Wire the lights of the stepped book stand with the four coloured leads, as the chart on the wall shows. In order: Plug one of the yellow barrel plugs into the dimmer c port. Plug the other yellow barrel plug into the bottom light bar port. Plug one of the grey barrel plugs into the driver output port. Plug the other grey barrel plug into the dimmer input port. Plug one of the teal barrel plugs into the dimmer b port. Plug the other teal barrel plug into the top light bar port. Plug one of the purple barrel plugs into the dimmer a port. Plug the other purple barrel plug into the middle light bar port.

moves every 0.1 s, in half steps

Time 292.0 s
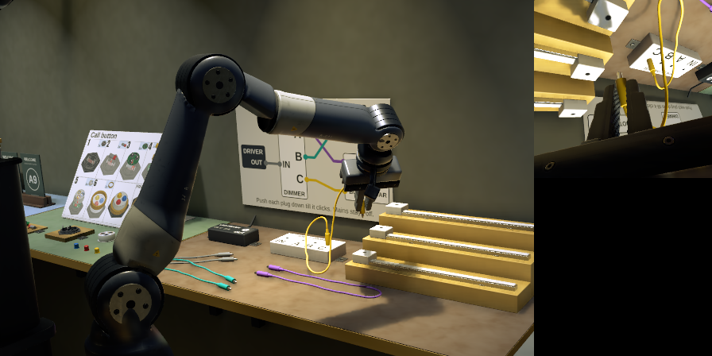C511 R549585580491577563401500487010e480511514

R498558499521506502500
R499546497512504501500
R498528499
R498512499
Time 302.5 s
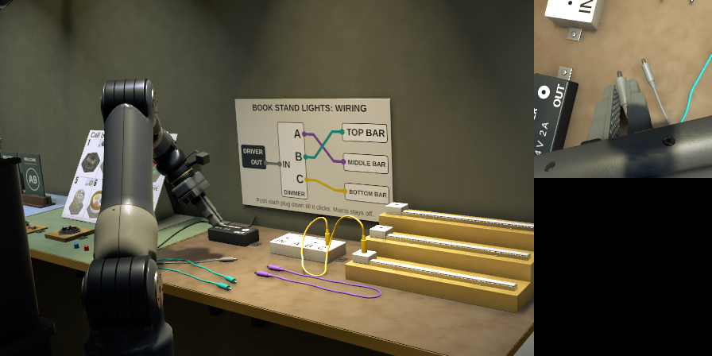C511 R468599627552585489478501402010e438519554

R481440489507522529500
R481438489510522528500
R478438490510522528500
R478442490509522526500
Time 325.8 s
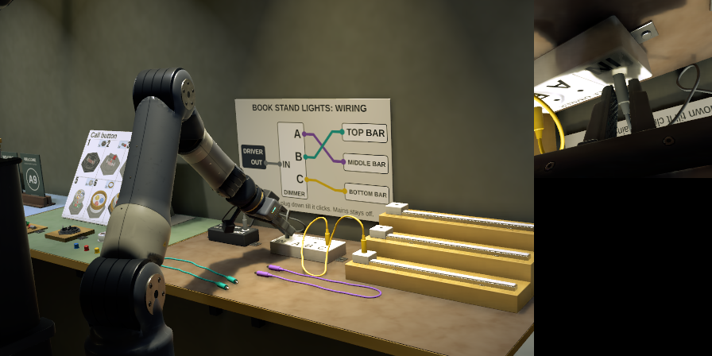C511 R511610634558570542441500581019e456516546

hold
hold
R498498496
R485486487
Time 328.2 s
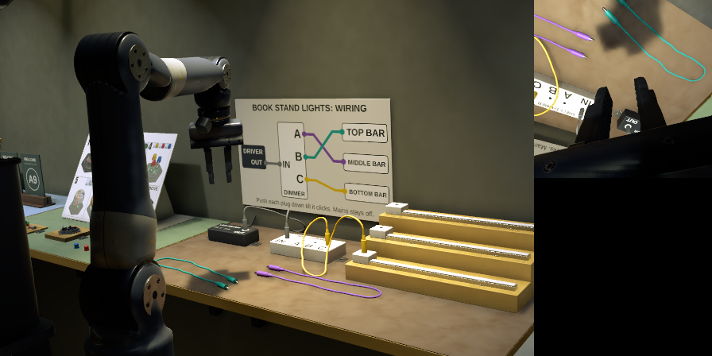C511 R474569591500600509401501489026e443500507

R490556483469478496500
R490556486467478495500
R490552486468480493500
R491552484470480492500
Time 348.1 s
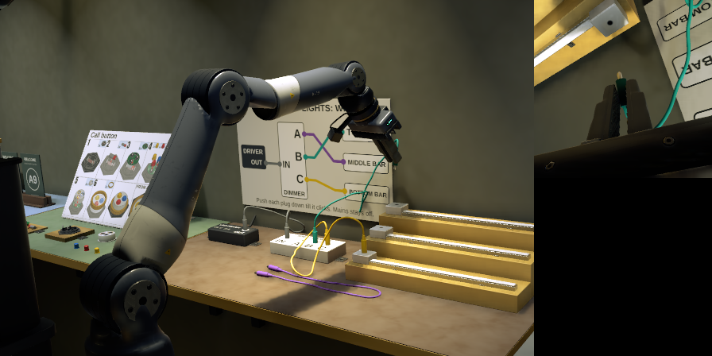C511 R574566608550580532445500584010e480517533

R508554503510506485500
R497548501506504492500
R497530498502502497500
hold
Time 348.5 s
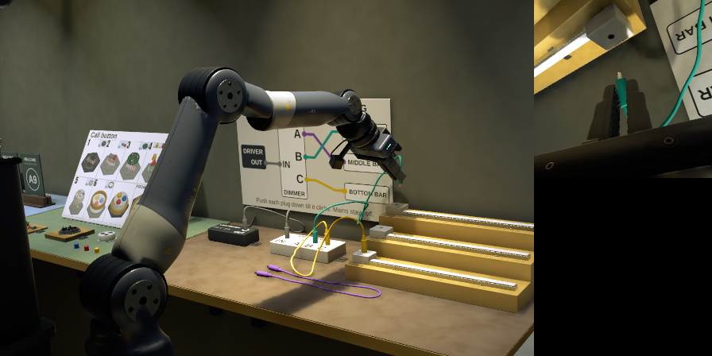C511 R575576608557574534449500586010e479517533

R498502499
hold
hold
hold
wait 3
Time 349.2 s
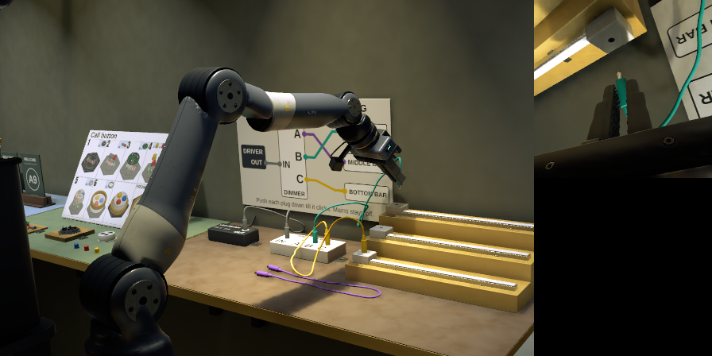C511 R575576608557574534448500586010e479517533

R492516494
R488532492
R488532492
R492522494
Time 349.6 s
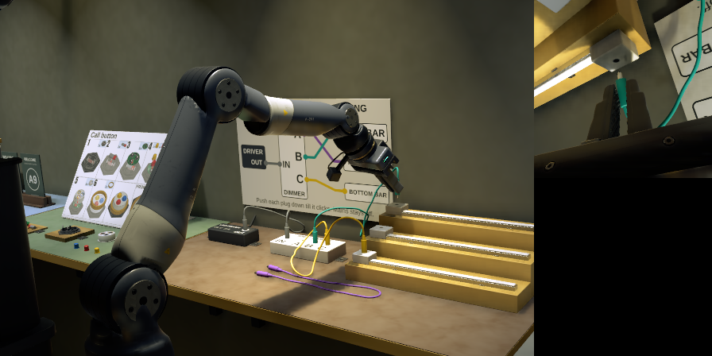C511 R573582607557574534448500586010e478516533

R495510497
hold
hold
R499504497
R499508497
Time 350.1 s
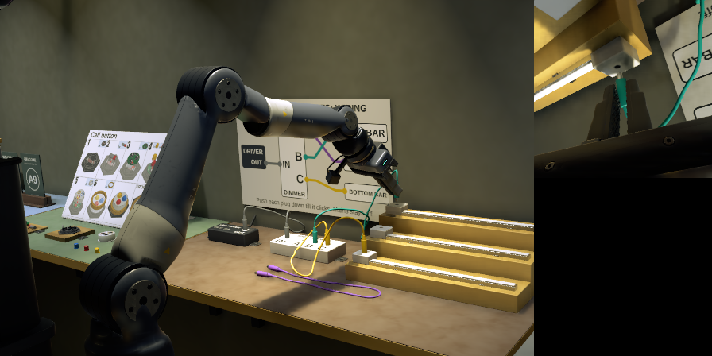C511 R572584607557574534448500586010e478516533

R499510497
R499510497
R499512497
R499514497
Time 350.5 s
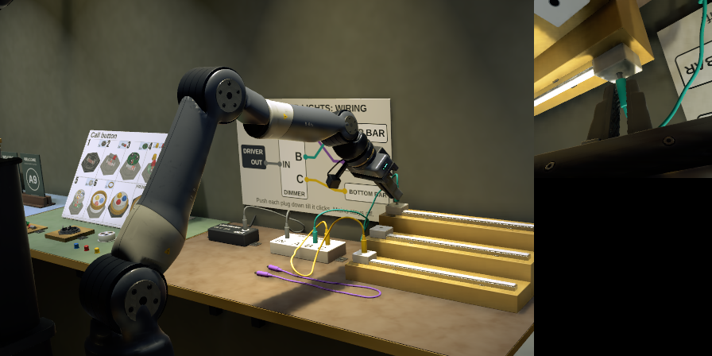C511 R572585607558574535448500586010e479517533

R499514497
hold
R499510497499500502500
hold
hold
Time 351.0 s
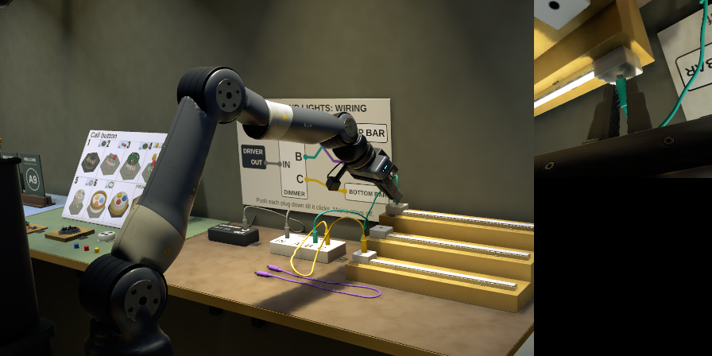C511 R572586607558573535448500586010e479516533

R499514497
R499520497
R499524497
R499526497
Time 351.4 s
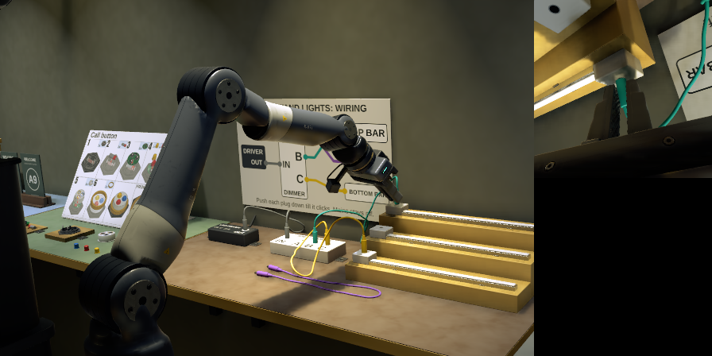C511 R572587607559573536448500586010e479517533

R499522497
hold
hold
R499508497
R499500497
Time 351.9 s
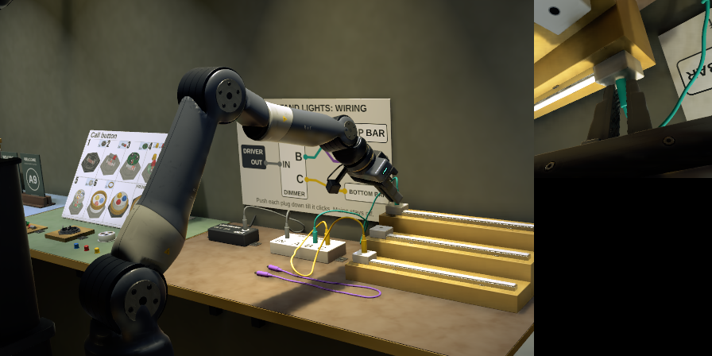C511 R572587607558573535448500586010e479517533

R499498497
R499496497
hold
hold
R499498497500500500516
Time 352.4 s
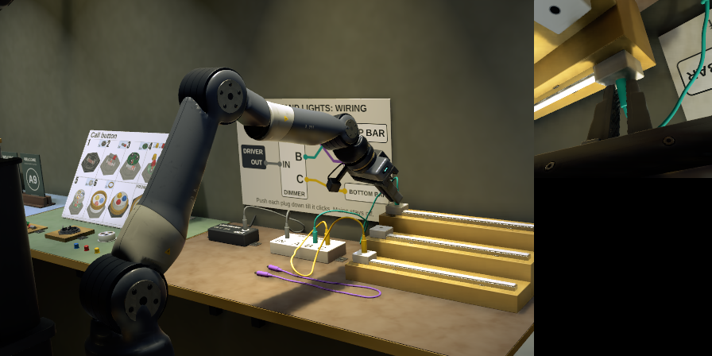C511 R572587607557574535448500586010e479517533

hold
hold
R498498499
R492490494
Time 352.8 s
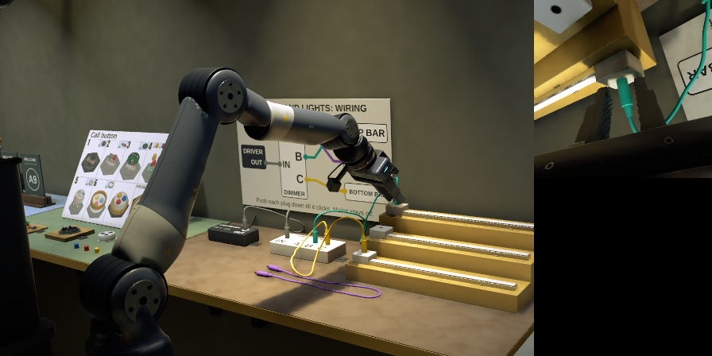C511 R572587607557574535448500586026e479517533

R477478484
R459458475501508503500
R442436471499520504500
R437424472496528507500
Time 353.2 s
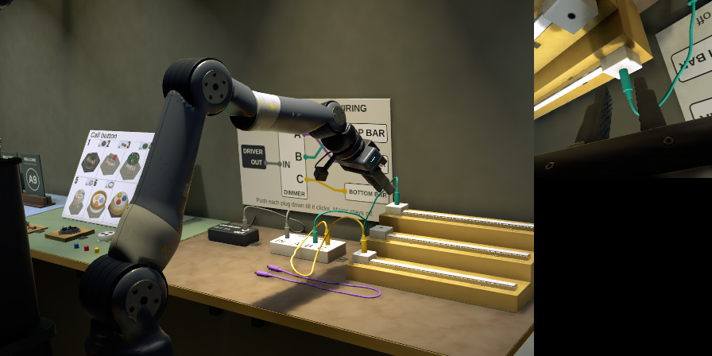C511 R564579603558575531454499589026e471511528

R438414478496534509500
R442414483495536511500
R439416483496536514500
R435428483496534517500
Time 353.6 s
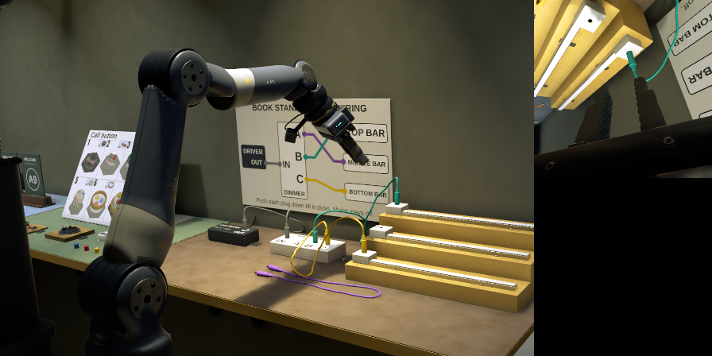C511 R551561599557581513478499598026e463508526

R427446483497534519500
R421468481497532522500
R419492481499530523500
R426516481499528526500
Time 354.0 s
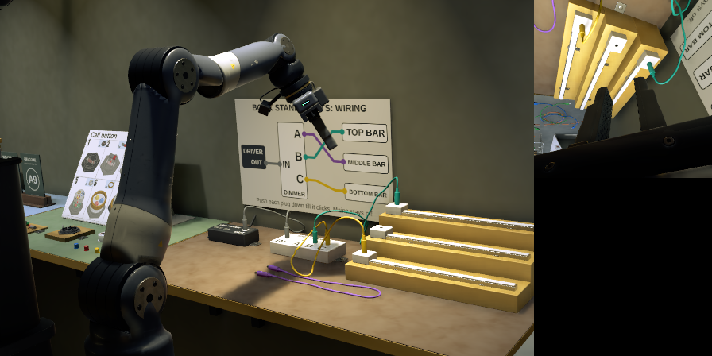C511 R534553595546589500502499600026e459507526

R433534484501528527500
R444546486504526529500
R455552489506524531500
R467554492506522531500
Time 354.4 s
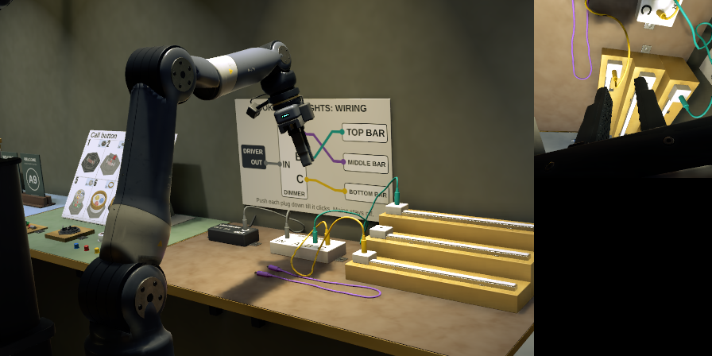C511 R522562593526597495522499598026e459506526

R473556494506522531500
R479556495509522530500
R482554495512520529500
R484552494512520529500
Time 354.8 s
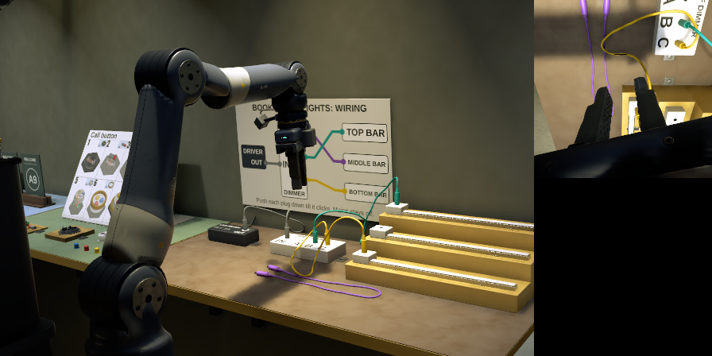C511 R517575592503600499537500593026e463508526

R483550496513520531500
R485550497514518529500
R486548496515518527500
R486546496517518528500
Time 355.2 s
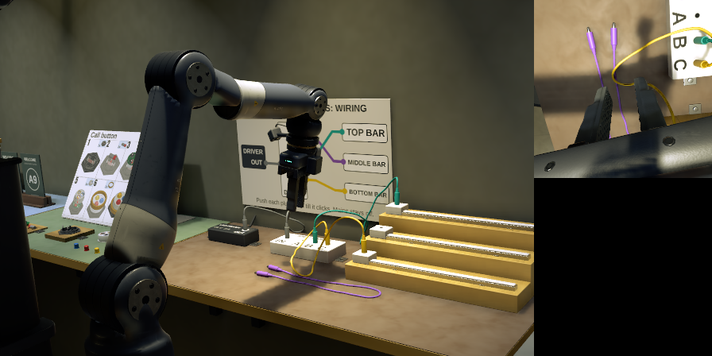C511 R513586591482598511551500586026e467509526

R486546496517518528500
R486546496520518528500
R486544496521516526500
R487544494521516526500
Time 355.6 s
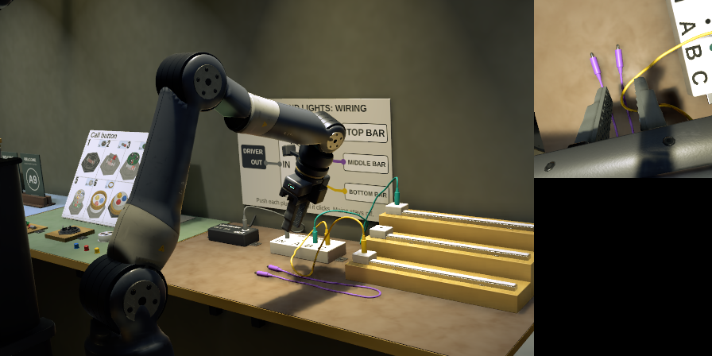C511 R510596591464589529562499579026e472510524

R487544494521518526500
R487540494520516523500
R489536495518514519500
R492528497514510514500
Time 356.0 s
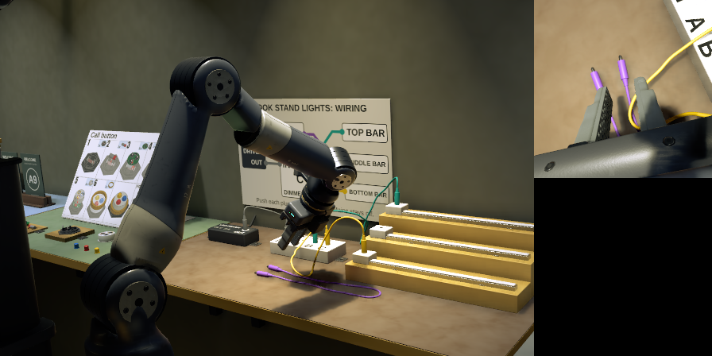C511 R508605590454576546571500570026e478512524

R495520497512508511500
R495512497507506507500
hold
hold
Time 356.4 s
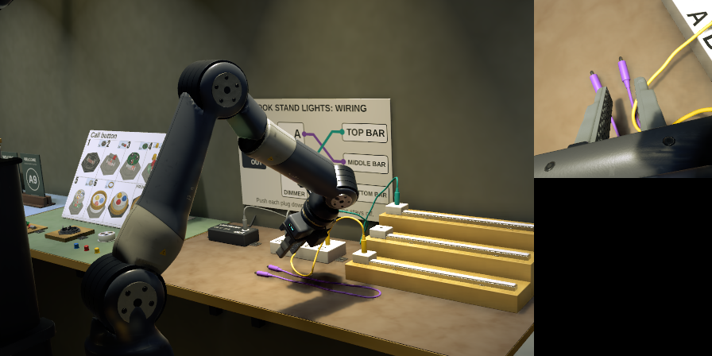C511 R507609590452571552574500567026e480514524

hold
R489508509500498500500
R478520522
R471530529500498500500
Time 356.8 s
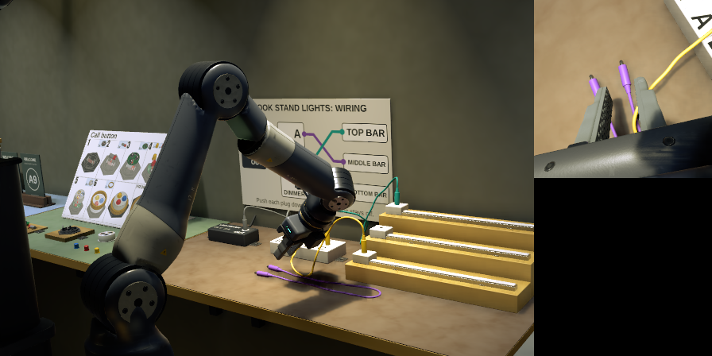C511 R505611592452571552574500568026e480514525

R471534529
R478534522
R487530513
R493522507
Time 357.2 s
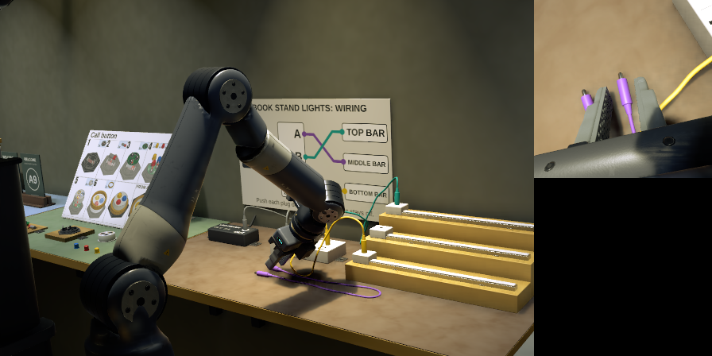C511 R501617597452571552573500568026e481517530

R495516504
hold
hold
R498506499500498500474
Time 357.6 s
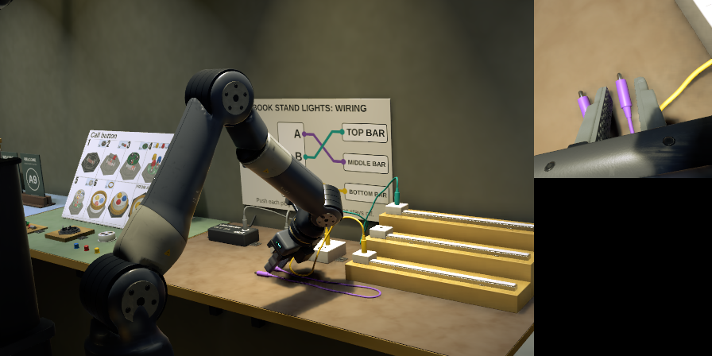C511 R500620598452570552573500568026e482518531

hold
hold
hold
hold
hold
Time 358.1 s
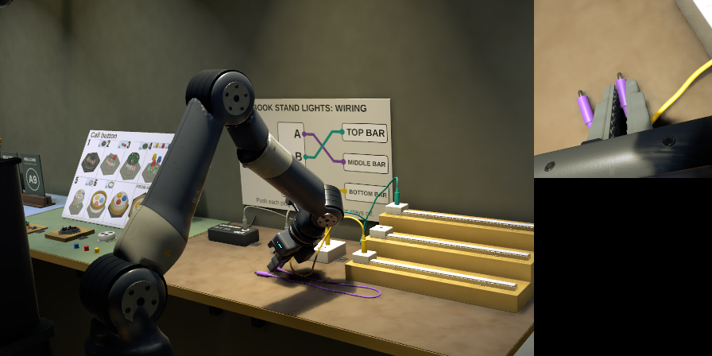C511 R500620598451570552573499569010e482518531

R495500497
R489488491
R485472483497496498500
R482456476491490492500
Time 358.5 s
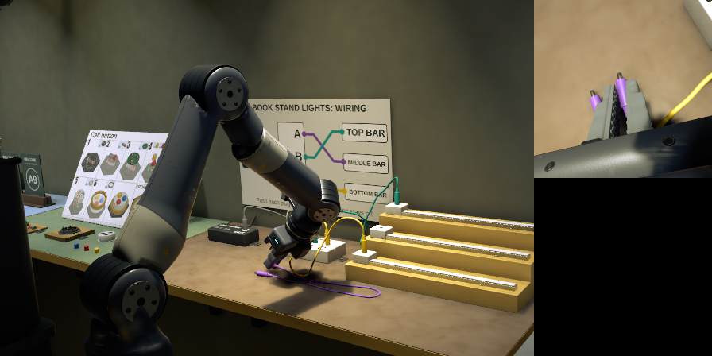C511 R498616595451572549571500570010e480516529

R481454475487484487500
R483456479485480480500
R486458486483476479500
R489458491484474477500
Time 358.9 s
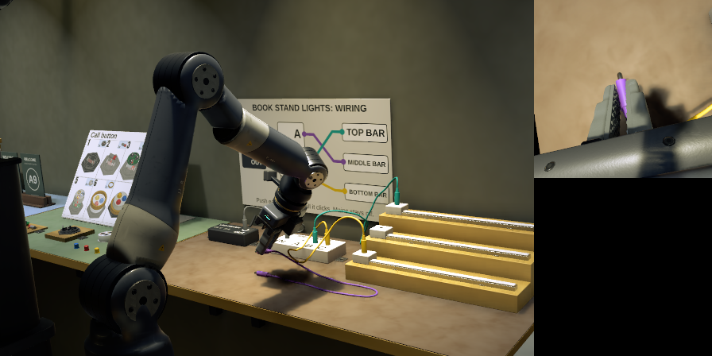C511 R494606592456584533559499581010e470510525

R495458497484476477500
R499458502485476476500
R503460507486474474500
R507462512488476475500
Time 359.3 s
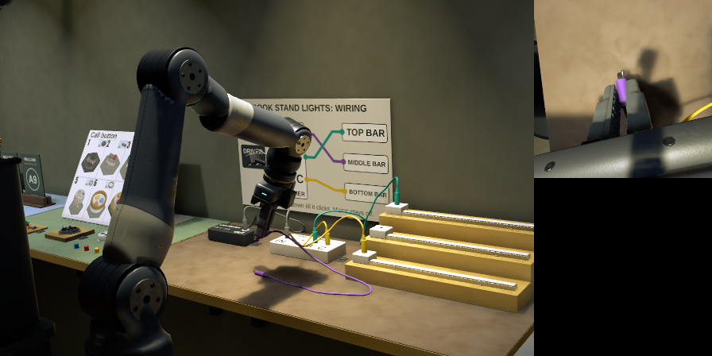C511 R494598593468594515543499591010e464507525

R509464516488476475500
R512466518491476474500
R513470521493476474500
R514472522493476474500
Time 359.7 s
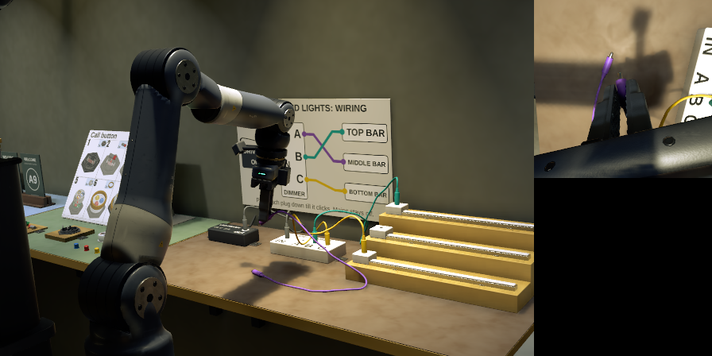C511 R497591597486599504525499597010e460507527

R517476526495476472500
R519478529495476472500
R520484531497476472500
R520490531499476473500
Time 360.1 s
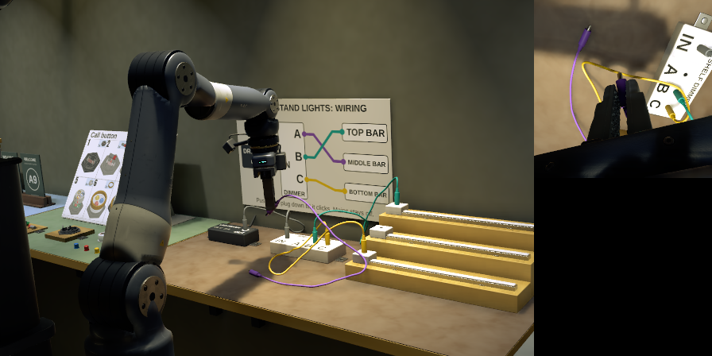C511 R501587603504600500509500600010e458508531

R522494532500474471500
R523498534500476471500
R523500534503476471500
R524502533505474472500
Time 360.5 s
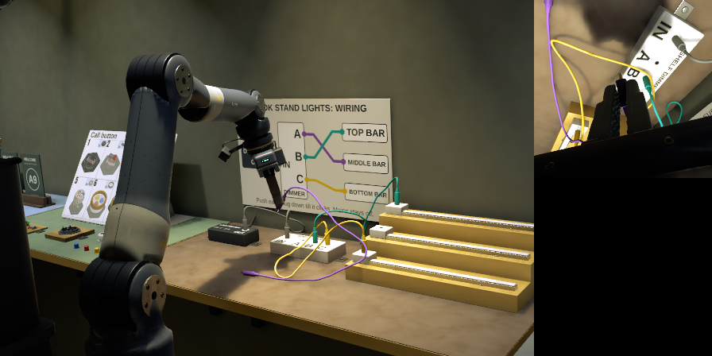C511 R506587611527596504488500599010e456509534

R522504532505474472500
R524506533506476473500
R521510533508476474500
R525514531509476472500
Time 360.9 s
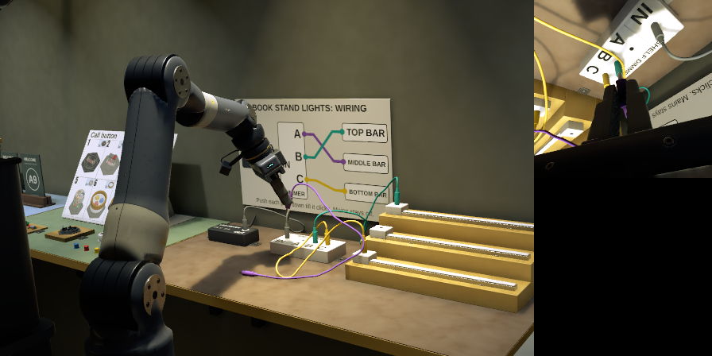C511 R511589619545588514470500595010e455510536

R524518528512476472500
R525522524512476475500
R524524518511476476500
R524528514512480479500
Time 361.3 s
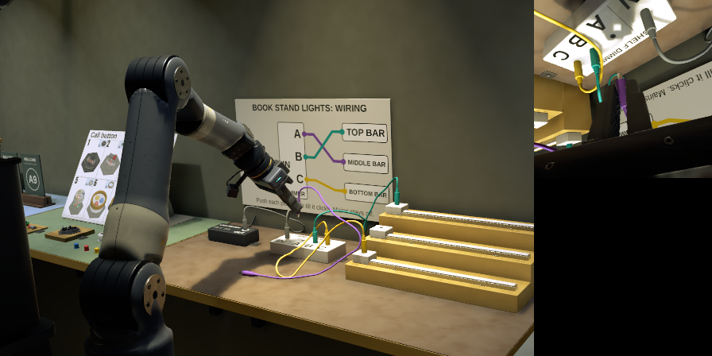C511 R517594624557576530453500588010e455510537

R521530512510484485500
R518530509506490492500
R513522506
R506508502
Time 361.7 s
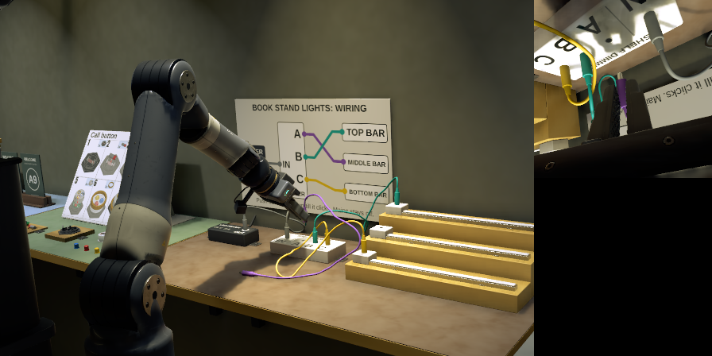C511 R520600626559572536448500585010e457512539

hold
hold
R496516492501500498500
R491534489
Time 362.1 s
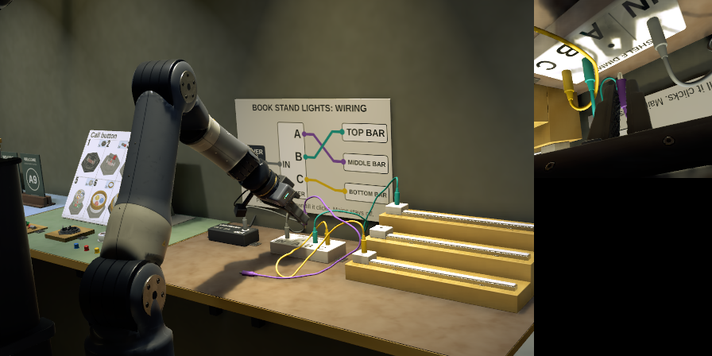C511 R520603626560572536448500585010e457512540

R491534492
R494522494
R497512493
hold
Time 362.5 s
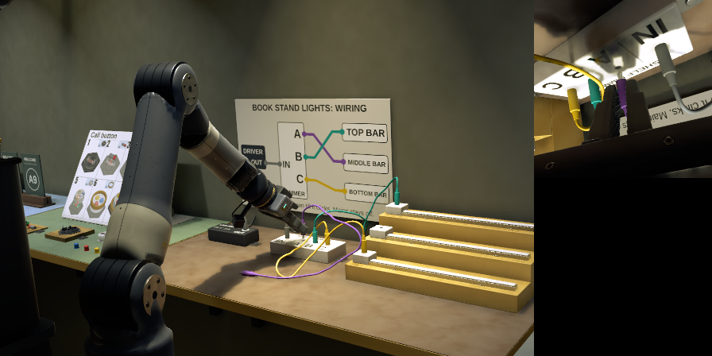C511 R519607625560571537448500585010e458513541

R499498497
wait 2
R499502497
R498504499
R498508499
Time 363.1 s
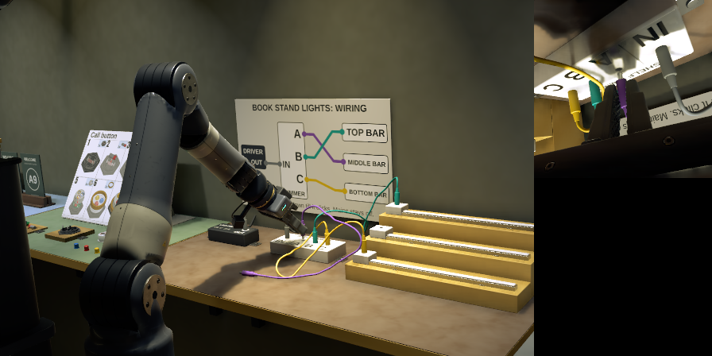C511 R518608625560571536448500585010e458513542

R499510497
R499512497
R499514497
hold
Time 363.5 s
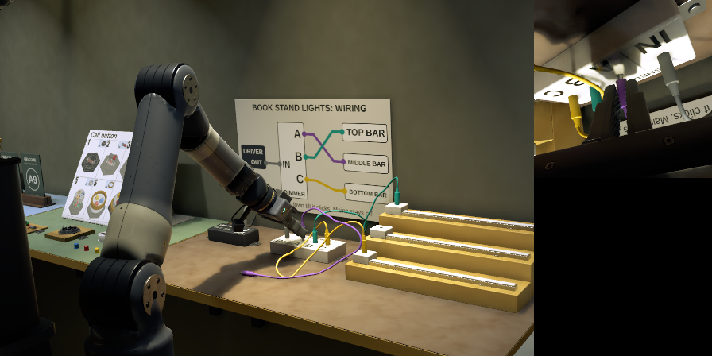C511 R518609625560571537448500585010e458514543

hold
hold
R499514497
R499518497
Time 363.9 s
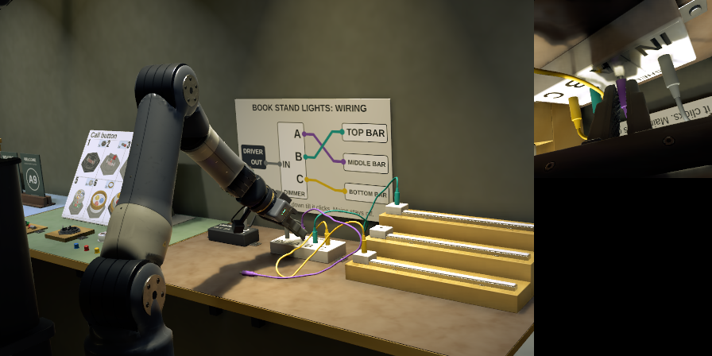C511 R518610624560571537448500585010e458514543

R498522499
R500524500
hold
R499518497
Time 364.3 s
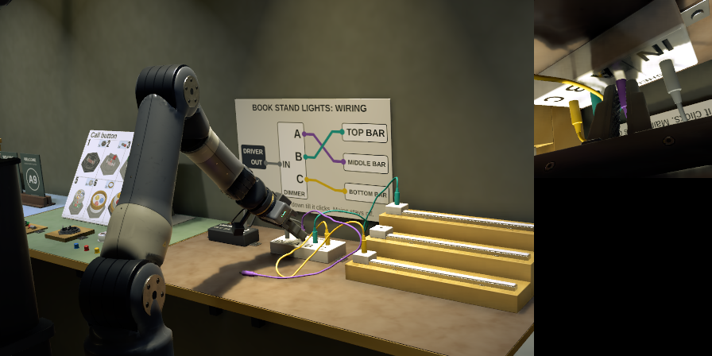C511 R518611625561570537448500586010e458515544

hold
hold
R501506498
R501498498
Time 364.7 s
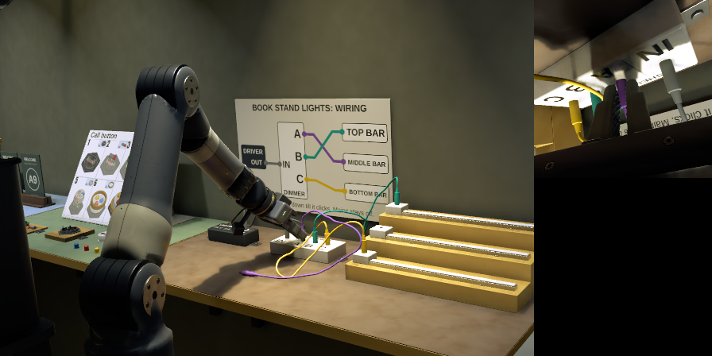C511 R518611625560571537448500585010e458515543

R501496498
hold
hold
R498496499500500500516
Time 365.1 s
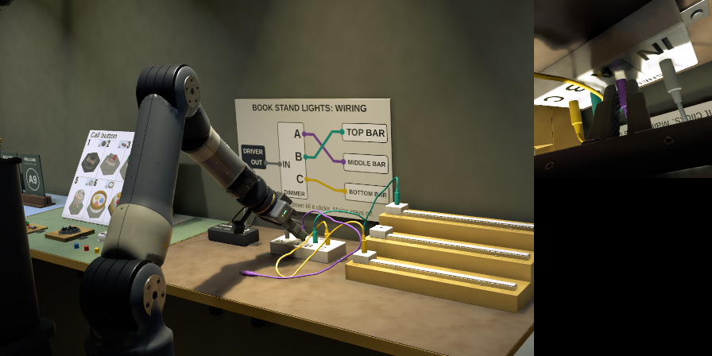C511 R518611625560572536448500585010e458515543

hold
hold
hold
hold
hold
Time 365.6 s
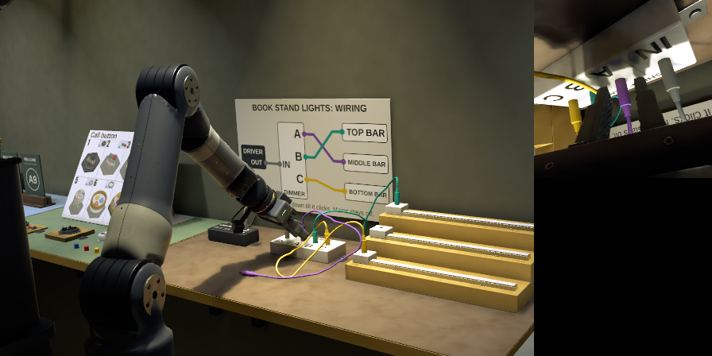C511 R518610625560572536448500585026e458514543

R493492493
R480478484499502502500
R468460476496506507500
R462444470489514517500
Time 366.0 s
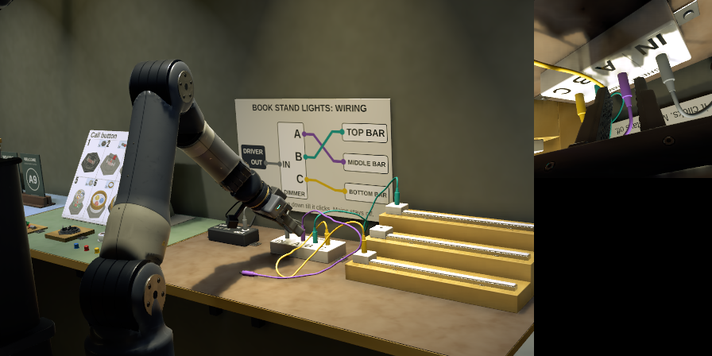C511 R514606622559573534450500586026e455512539

R465438469486520524500
R472438474485522529500
R480436477487522530500
R486434478489522531500
